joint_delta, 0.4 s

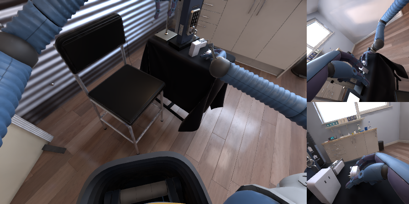R joints 32 66 -32 124 -2 -77 145, 746 -474 803, 86 13 -49, 21 -97 11, 49, tips 15 12 146, 24 75 143, 6 75 143, -9 33 61. L joints 93 13 -60 82 106 -75 -32, 741 -176 1034, -4 -21 -98, 17 96 -21, 42, tips 15 -13 144, 24 -70 142, 6 -69 142, -9 -31 71. Torso joints 221. Camera 144 -19 1249, 57 -13 -81, -18 -98 3

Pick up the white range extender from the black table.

R497528521520534509493485t500521500i499484496m500484495r500503496 L500500500501500500500500t500500500i500501500m500500500r500500501
